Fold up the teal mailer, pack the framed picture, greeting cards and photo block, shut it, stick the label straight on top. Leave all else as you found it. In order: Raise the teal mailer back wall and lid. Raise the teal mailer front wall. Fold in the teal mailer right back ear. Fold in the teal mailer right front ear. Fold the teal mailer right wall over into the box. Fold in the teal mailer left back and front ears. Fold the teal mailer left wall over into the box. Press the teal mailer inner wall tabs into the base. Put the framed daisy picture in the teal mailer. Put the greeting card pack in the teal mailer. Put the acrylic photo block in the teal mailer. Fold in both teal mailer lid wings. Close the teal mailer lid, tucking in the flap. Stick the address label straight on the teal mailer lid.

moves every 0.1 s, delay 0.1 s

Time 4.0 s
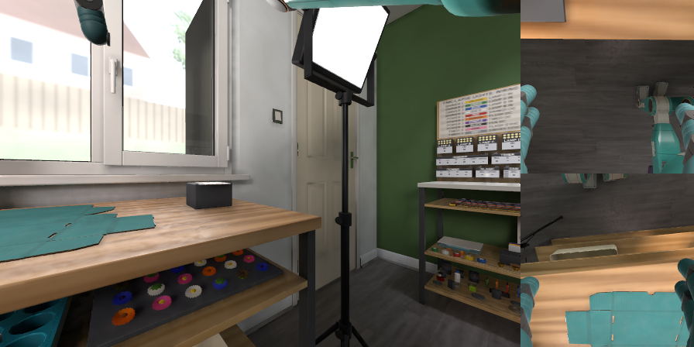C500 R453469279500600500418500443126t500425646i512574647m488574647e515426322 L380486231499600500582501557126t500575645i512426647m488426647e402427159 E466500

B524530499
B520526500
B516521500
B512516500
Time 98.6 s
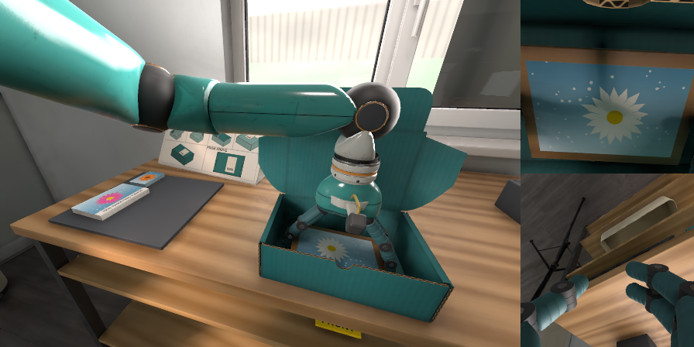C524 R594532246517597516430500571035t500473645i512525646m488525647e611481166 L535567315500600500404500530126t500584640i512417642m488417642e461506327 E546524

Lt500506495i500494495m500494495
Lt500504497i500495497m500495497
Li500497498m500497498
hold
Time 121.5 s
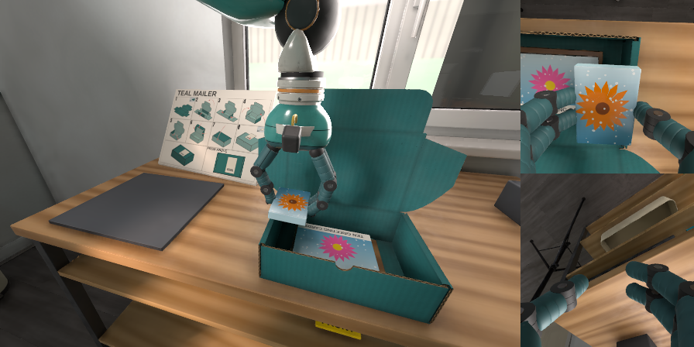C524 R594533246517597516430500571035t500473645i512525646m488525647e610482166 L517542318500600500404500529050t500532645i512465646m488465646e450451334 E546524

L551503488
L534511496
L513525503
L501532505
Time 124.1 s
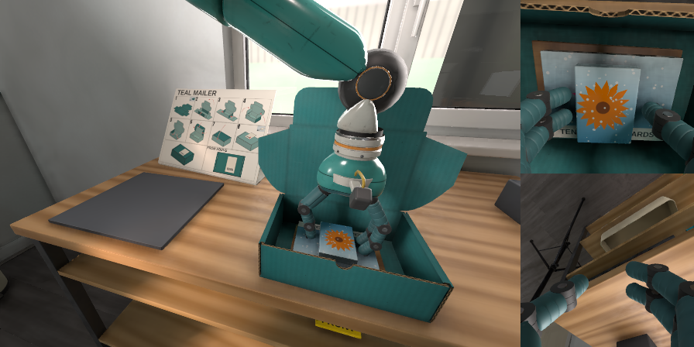C524 R594532246517597516430500571035t500473645i512525646m488525647e611481166 L535558316500600500404500529067t500542645i512458647m488459646e473461332 E546524

L498458496
L496461493501502500500
L492472497504510498500
L487481503507518496500e481483501
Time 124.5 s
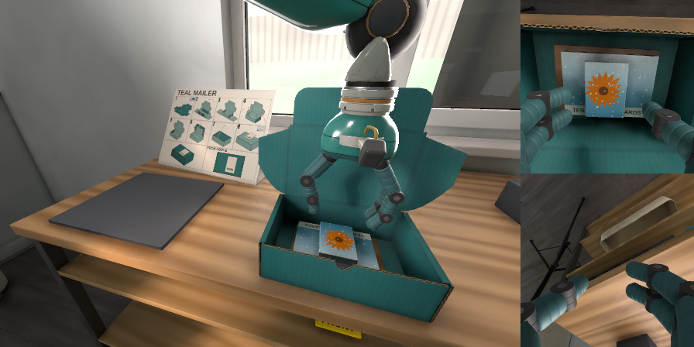C524 R594532246517597516430500571035t500473645i512525646m488525647e611481166 L534542314501600501405500530067t500542645i512458647m488459646e469453332 E546524

R499500499 L484487506508521495500e478485501
L484488506508522495500
R499500498 L484488506508522495500
L485489505508521495500
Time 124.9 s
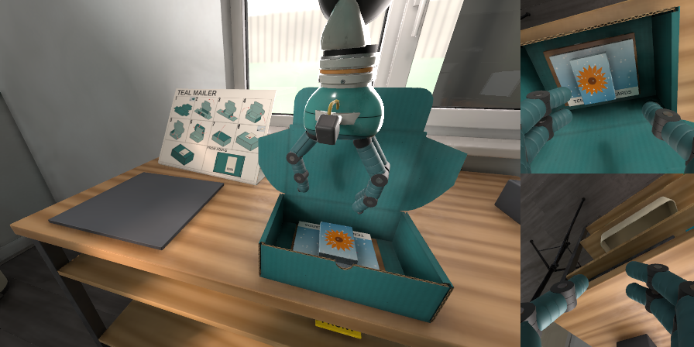C524 R594532246517597516430500571035t500473645i512525646m488525647e611481166 L528535316509599511417502556067t500542645i512458647m488459646e459447333 E546524

R500500500 L491493503505513497500
L497497501
hold
L500500500500500500500
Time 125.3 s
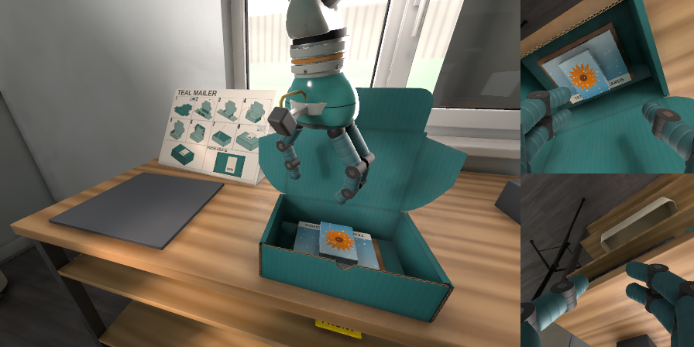C524 R594532246517597516430500571035t500473645i512525646m488525647e611481166 L524532317517597516430500572067t500542645i512458647m488459646e452445333 E546524

hold
hold
hold
hold
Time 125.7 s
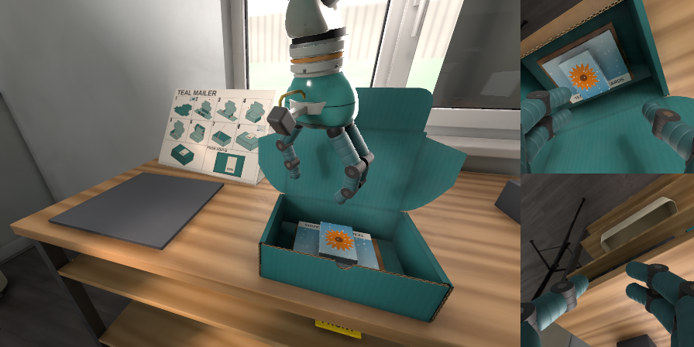C524 R594532246517597516430500571035t500473645i512525646m488525647e611481166 L524532317517597516430500572067t500542645i512458647m488459646e451445333 E546524

R500499500
hold
R500499500
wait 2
B500499504
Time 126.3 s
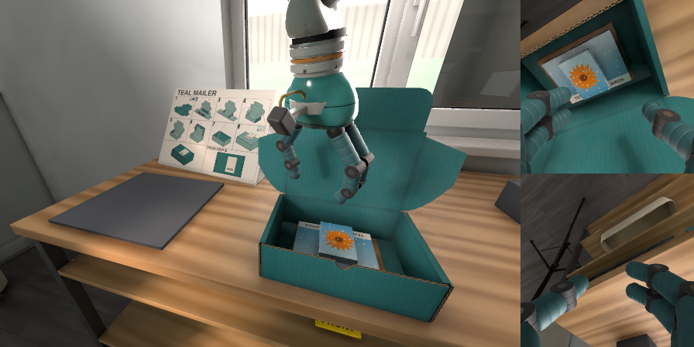C524 R594532246517597516430500571035t500473645i512525646m488525647e611481166 L524532317517597516430500572067t500542645i512458647m488459646e451445333 E546524

B499496514
R500500500 B497491528
B496486543
B495482555
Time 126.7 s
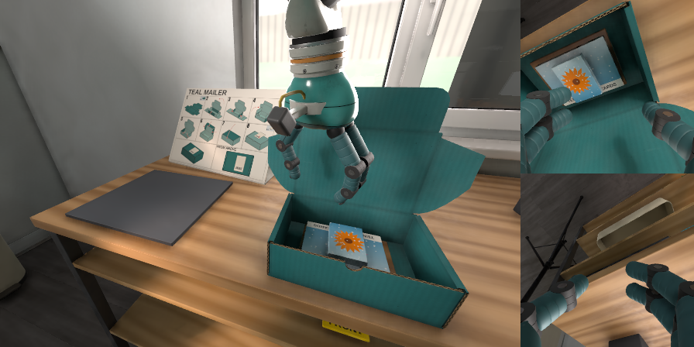C524 R594532246517597516430500571035t500473645i512525646m488525647e610481164 L524532317517597516430500572067t500542645i512458647m488459646e453445334 E546524

B494480565
R500500500 B494478571
B494478573
B494478572
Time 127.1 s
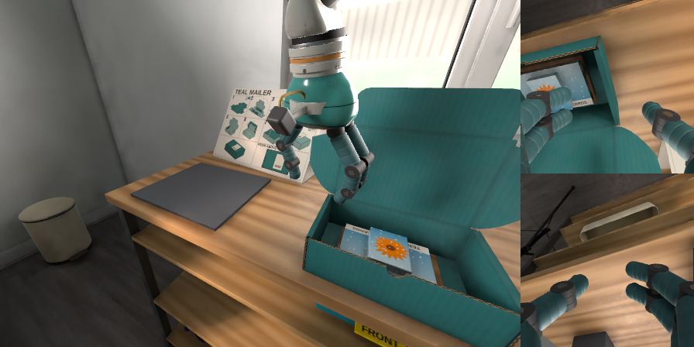C524 R594532246517597516430500571035t500473645i512525646m488525647e609481164 L524532317517597516430500572067t500542645i512458647m488459646e454445335 E546524

B495479568
B495481559
B496485549
B497489536
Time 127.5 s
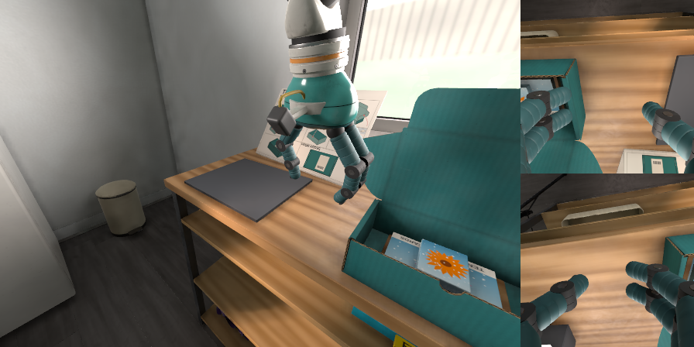C524 R594532246517597516430500571035t500473645i512525646m488525647e609481165 L524532317517597516430500572067t500542645i512458647m488459646e453445335 E546524

B498494521
hold
hold
hold
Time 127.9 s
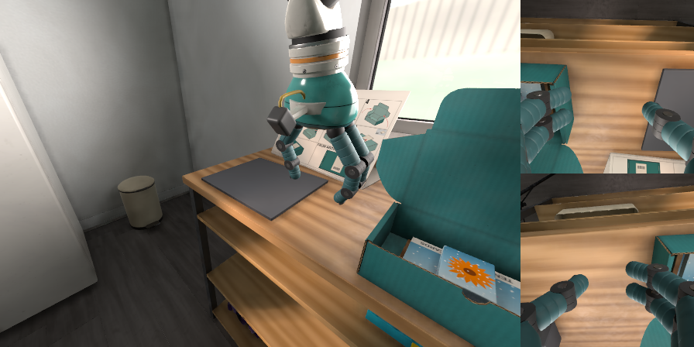C524 R594532246517597516430500571035t500473645i512525646m488525647e611481166 L524532317517597516430500572067t500542645i512458647m488459646e451445333 E546524

hold
hold
E495499
E475497
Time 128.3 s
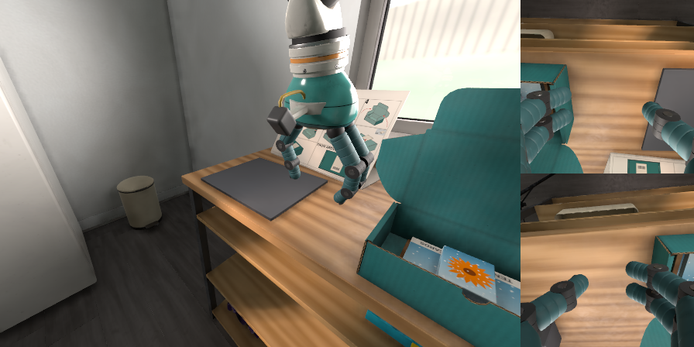C524 R594532246517597516430500571035t500473645i512525646m488525647e611481166 L524532317517597516430500572067t500542645i512458647m488459646e451445333 E546524

E443495
E408492
E383490
E373489
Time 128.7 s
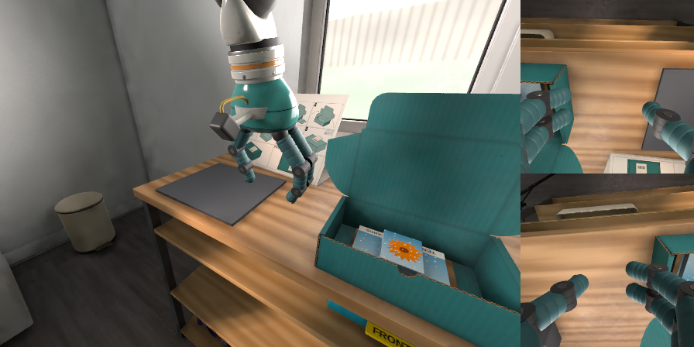C523 R586532268512597520414500551035t500473645i512525646m488525647e622482195 L501533320512597520414500552067t500542645i512458647m488459646e426445317 E531523

E382490
E406492
E441495
hold
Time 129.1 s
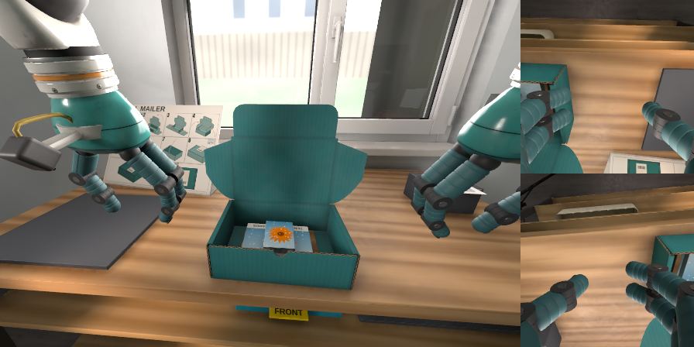C521 R560533300502597523400500510035t500473645i512525646m488525647e624483250 L461534310502597523400500510067t500542645i512458647m488459646e395446275 E506521

hold
hold
hold
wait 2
R503488512492507513500 L495488512491493487500t500496500i500504500m500504500
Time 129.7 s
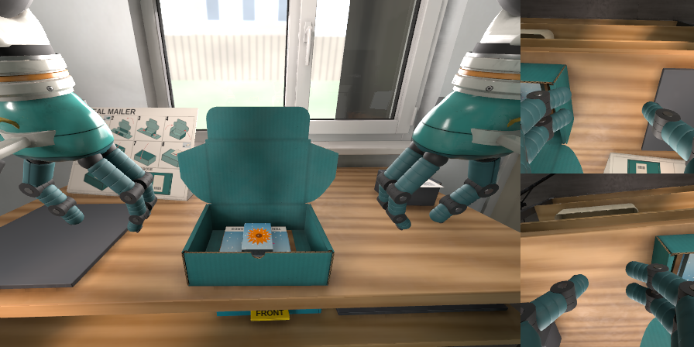C520 R552534306500597523400500499035t500473645i512525646m488525647e621483262 L452534305500597523400500500067t500542645i512458647m488459646e390446264 E500520

R506475525484514527500 L491476525483486473500t500488500i500512500m500512500
R506468532481517533500 L490469532481483467500t500488500i500512500m500512500
R503470533481517534500 L492471533481483467500t500488500i500512500m500512500
R500473534481517534500 L495472535481483466500t500496500i500503500m500503500
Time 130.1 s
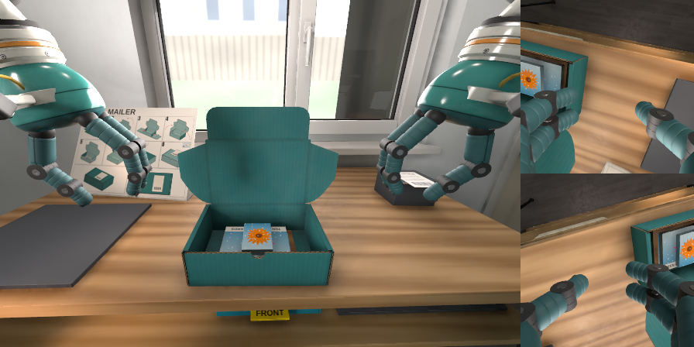C520 R554525314473596507406472518035t500473645i512525646m488525647e624482259 L450526313528596507406528481049t500533645i512467647m488467647e384449258 E500520

R498476535481517534500 L498475536480483466500t500488497i500509498m500509498
R494480535481516533500 L503478536480483467500t500498500i500502500m500502500
R489484536481516533500 L509482537481483467500t500491498i500508499m500508499e511546519
R484490535481517532500 L515489536481483467500t500503502i500499501m500499501e515559519
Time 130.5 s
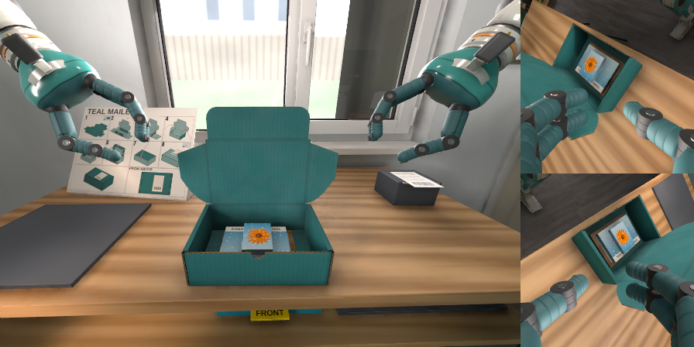C520 R551514328430571494437442551035t500473645i512525646m488525647e619488263 L449514328570571495437558448031t500523644i512475646m488475646e384460262 E500520

R479496534481518532500 L520496535480483467500t500503501e520565517
R474503531481517533500 L526502532480484467500e525566513
R473508527482516531500 L529508527481484469500i500499500e526563507
R483506517489511519500 L519507516487490480500e517540501
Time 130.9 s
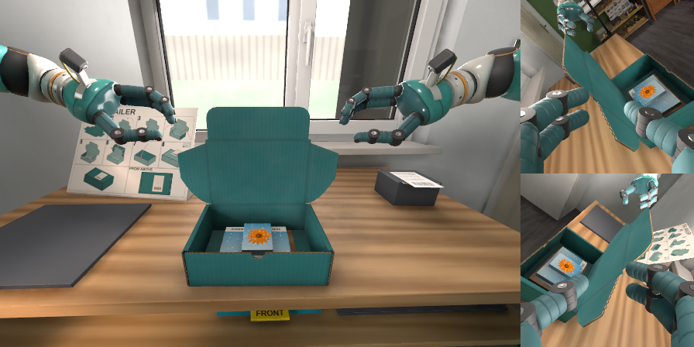C520 R544510341406534498477440576035t500473645i512525646m488525647e608500268 L456509342594535500477561424033t500525645i512475647m488475646e392485269 E500520

L507502505495496492500
R500501499500501501500
hold
L501501500
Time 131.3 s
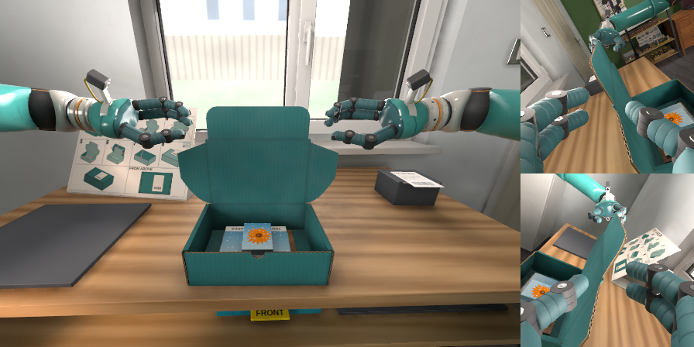C520 R538511347401512507500448586035t500473645i512525646m488525647e604506268 L462511348599512508501552414035t500526645i512475646m488475647e397495270 E500520

hold
hold
L501500500
hold
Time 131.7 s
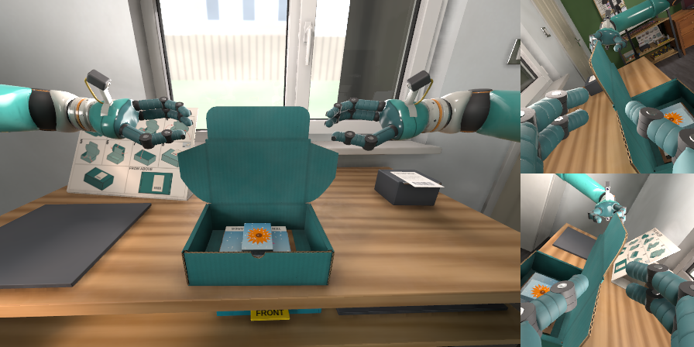C520 R538511347401512507500448586035t500473645i512525646m488525647e604506268 L462511348599512508501552414035t500526645i512475646m488475647e397495269 E500520

L501500500
hold
hold
R483502501 L516502501e507508502
R467504503 L533504502e515515504
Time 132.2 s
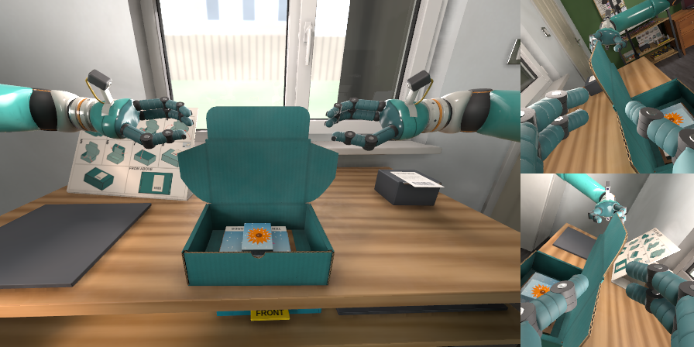C520 R538511347401512507500448586035t500473645i512525646m488525647e604506268 L462511348599512508501552414035t500526645i512475646m488475647e397495269 E500520

R460505503 L541506502e519518505
R463504502503500500500 L537504502503500500500e518519503
R476504496517501499500 L523504496518498501500e507525492
R492503490532503498500 L508503491533497502500e493526481
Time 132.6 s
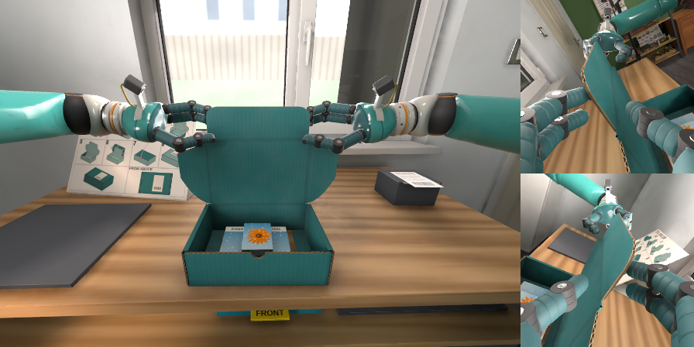C520 R523513348401512507500447585035t500473645i512525646m488525647e598509270 L477513348599512508500553415035t500526645i512475646m488475647e404502271 E500520

R500502487540504497500 L500501487540496502500
R500504485541504496500 L500503486541496503500
R499504481541507496500 L500503482541492503500
R499505477542511497500e510534459 L500504477542489502500
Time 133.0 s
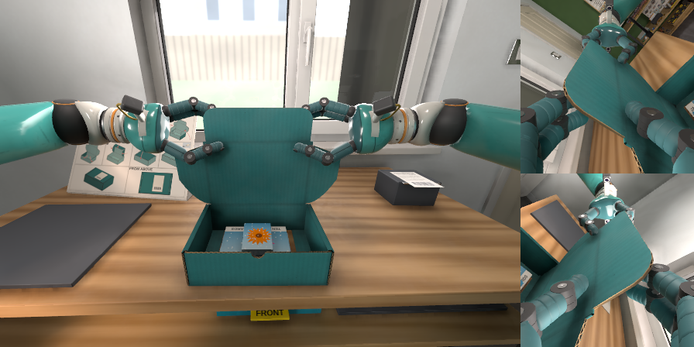C520 R521514343402509518500411546036t500473645i512526647m488525647e602518262 L479514344598509519500589454035t500526645i512475646m488474647e400514262 E500520

R498508474543512499500 L500507474543487501500
R498510476544511500500i500498500 L501509477544488499500e513547455
R498513481543511502500i500497500 L501511483543488497500e531548460
R499513488540511504500 L501512489540489495500i500501500e545544468
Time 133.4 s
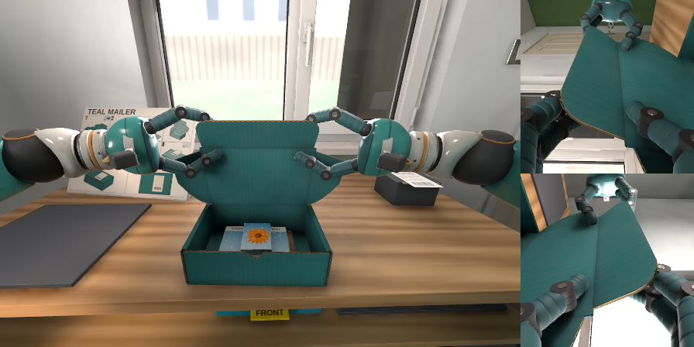C520 R521517334407494536501401485036t500473646i512527647m488525647e601534244 L479517335593494537500599515036t500527646i512474647m488474647e399531244 E500520

R499513496534509504500 L501513495534491495500e548533481
R499514503526507504500t500501500 L502514502525493495500e541520494
R499512509514505503500 L502512509513495496500e527509502
R499512513502504503500i500497499 L501510513501496497500e514502505
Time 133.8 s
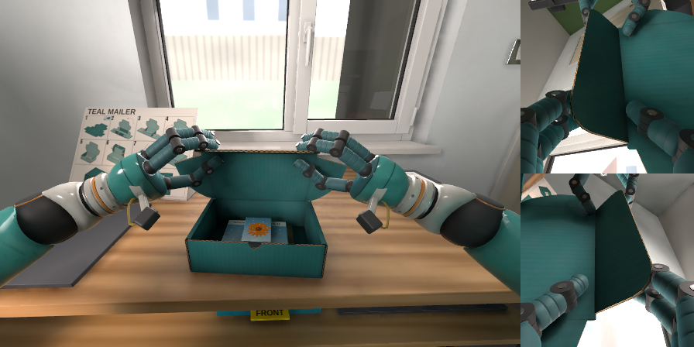C520 R521521331413472540501417444036t500473645i512526647m488525647e583547234 L479521332587472541500582557035t500527645i512474647m488474647e418545235 E500520

R499511514493504502500 L501510514492497498500
R499512514486503501500i500493498 L501511513486498499500
R500512513482502500500t500499500i500491498 L500511512482499500500
R501508511481500499500i500490498 L500507511481500501500
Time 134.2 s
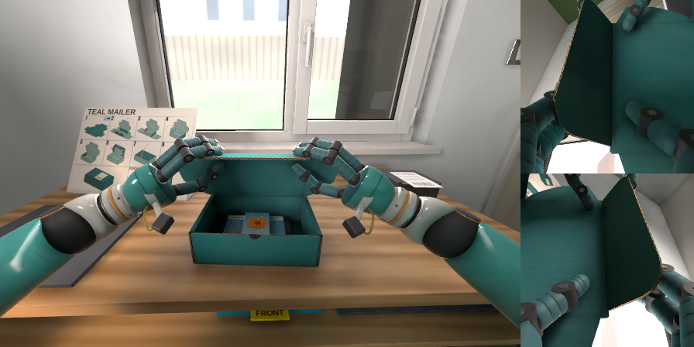C520 R521526336417469546501416446037t500474645i512531647m488525647e580547235 L480526338583470547500584554036t500526645i512472647m488474647e421546236 E500520

R500495507484497498500i500489498 L500493507484502502500i500504499
R501479504487495497500i500489498 L499478503488505502500
R501470503489494497500i500490498e534477519 L499469502490507502500i500504499
R505469501491494498500 L495470501491506502500i500501500
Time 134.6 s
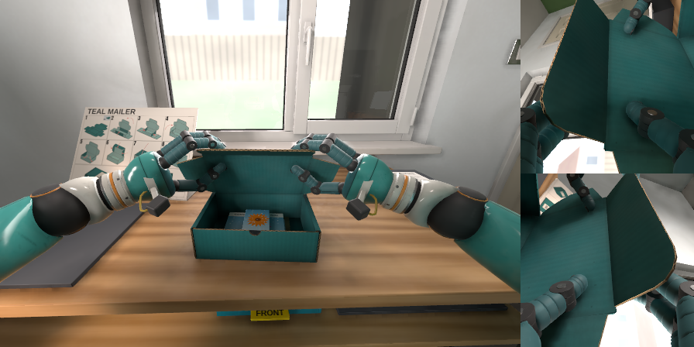C520 R521524339415482549501406467036t500472646i512525647m488525647e589543239 L480524341585482550500594533035t500527645i512475646m488474647e412541239 E500520

R527479499495496499500t500503500 L473480499494504502500i500499500e470479504
R547489497496499499500t500504499i500495498 L453490496495501501500e468483493
R542494497486503497500t500505499i500497498 L459495497485497503500
R523493499474506495500t500505499i500499499 L478494499474494505500
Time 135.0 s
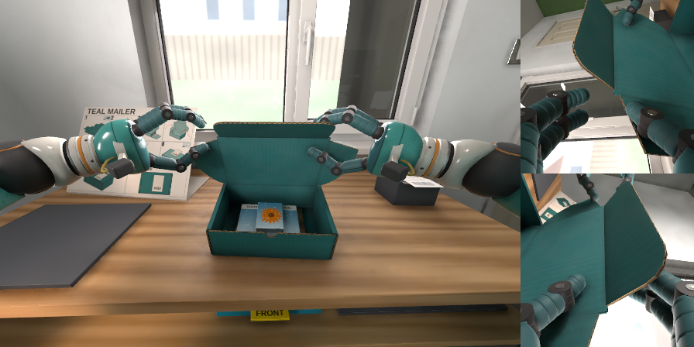C520 R528516339412489546500403477036t500470646i512521646m488525647e602535241 L472515340588489546500597524035t500527645i512476646m488474647e399532241 E500520

R512492501468508494500i500501500 L489493501467493507500
R511495503465508494500t500500501i500504501e546432514 L490496502464492507500e457424514
R511495503464508494500t500499500i500505501 L488496503464492507500e469421518
R513496505461510493500i500505501 L486497505461491507500e485425521
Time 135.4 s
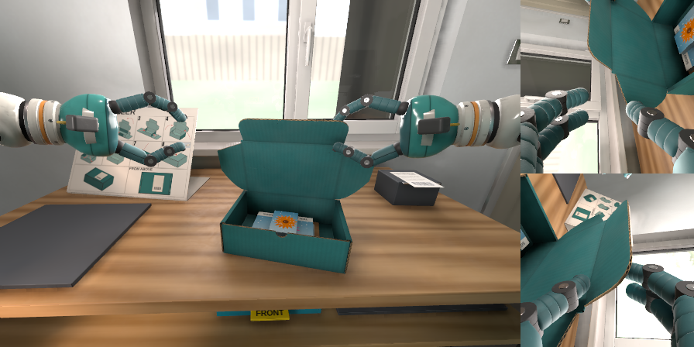C520 R538513340417519552491403521031t500475645i512521645m488525647e622513244 L462513340583519553491597479035t500527645i512475646m488474647e379508244 E500520

R515496507456511492500t500499500i500503501 L485497508456489508500e500434527
R515497511453512492500 L486498511453488510500
R511504513451512492500 L489505513451488510500
R506505514455511492500 L494504514455489509500
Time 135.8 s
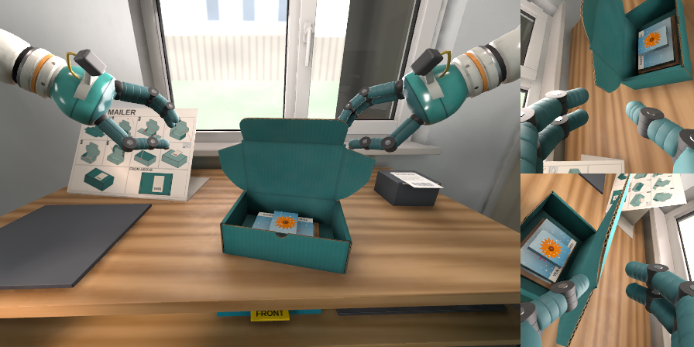C520 R544513342428557539489435575035t500474645i512525646m488525647e625488256 L456513343571557540490565425035t500527645i512475646m488474647e378481255 E500520

R501505512461509492500 L499505512461491508500
R499507510464508493500 L501506510464492508500
R499505506476506495500 L502504506475495506500
R499502502490503497500 L501502502490498503500
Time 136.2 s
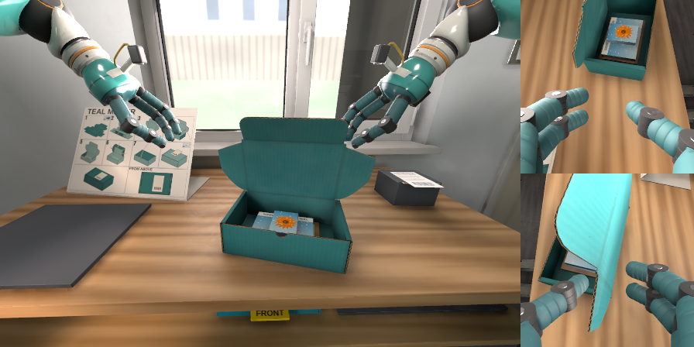C520 R546516347439579505497491600035t500474646i512525646m488525647e608480274 L454516348560579506499509400035t500527645i512475646m488474647e396474273 E500520

hold
hold
hold
hold
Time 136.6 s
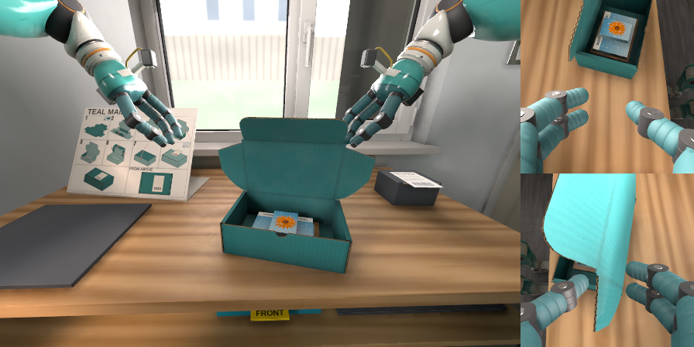C520 R545516347441581500500500600035t500474646i512525646m488525647e604479277 L455516348559581500501500400035t500527645i512475646m488474647e400473276 E500520

L500500501
R501501500 L499500501
hold
hold
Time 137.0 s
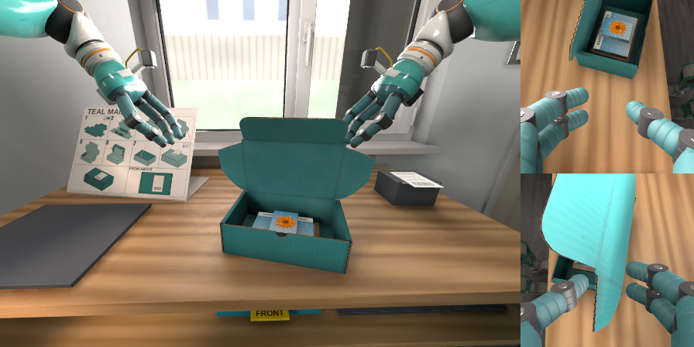C520 R545517347441581500500500600035t500474646i512525646m488525647e604479277 L454516348558581500500500400035t500527645i512475646m488474647e401473276 E500520

R500500501
hold
B501501498
B505506488
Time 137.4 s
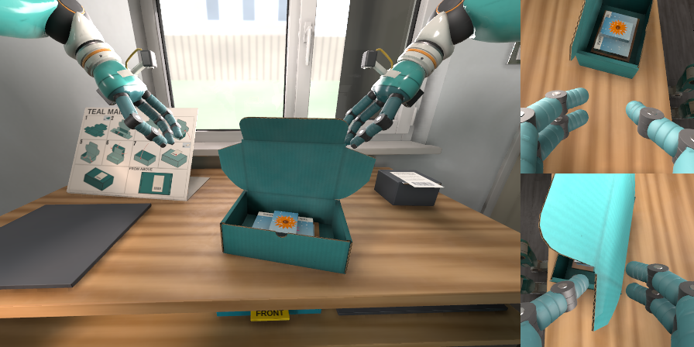C520 R546517347441581500500500600035t500474646i512525646m488525647e604479277 L454516348558581500500500400035t500527645i512475646m488474647e401473276 E500520

B511514472
B517522456
B521527447
B522528445
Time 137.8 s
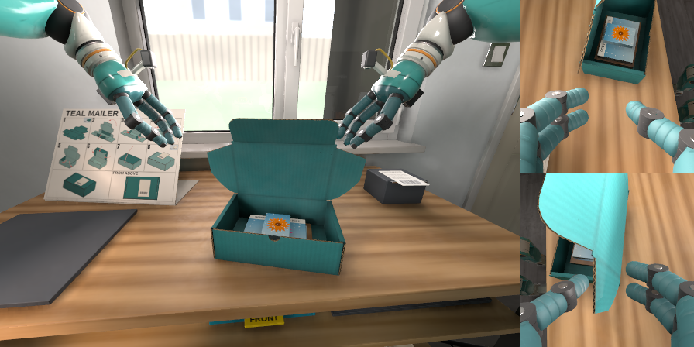C520 R546517347441581500500500600035t500474646i512525646m488525647e604479277 L454516348558581500500500400035t500527645i512475646m488474647e400473277 E500520

B520525450
B516519461
B509511477
hold
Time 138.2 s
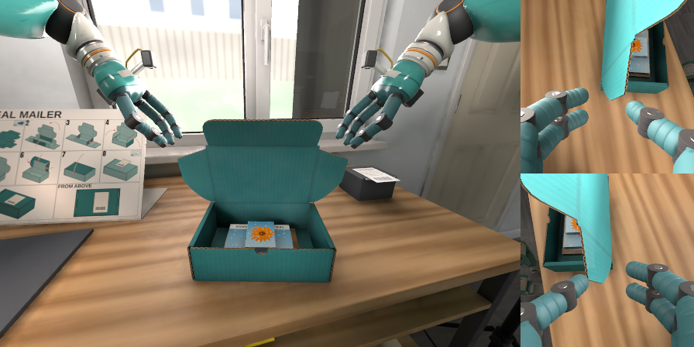C520 R546517347441581500500500600035t500474646i512525646m488525647e604479276 L455517348559581500500500400035t500527645i512475646m488474647e401473276 E500520

hold
hold
hold
hold
